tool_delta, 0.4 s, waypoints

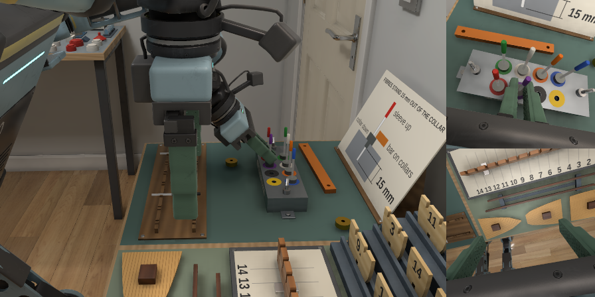R -34 218 389, 0 100 0, 2 0 -100, 110. L 91 410 799, 68 73 3, 4 0 -100, 10. Base. Camera 1303, 0 44 90, 100 0 0

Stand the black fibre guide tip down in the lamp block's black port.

R500500500 L468523432500442500507 B500500500
